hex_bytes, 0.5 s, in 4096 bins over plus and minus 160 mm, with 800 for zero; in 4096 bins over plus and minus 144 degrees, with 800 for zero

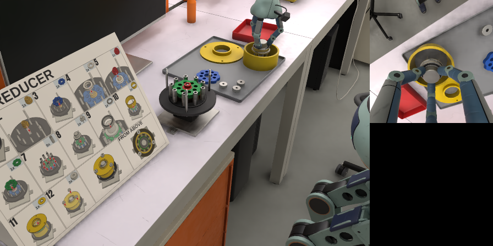R 248 575 1167, 0 100 0, -100 0 4, 29, tips 0 -22 147, 19 11 146, -20 12 146. Base. Camera 657, 0 61 79, 100 0 0

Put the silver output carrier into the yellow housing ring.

7FC7FF87C800800800C358007518378C888085672E879854800800800
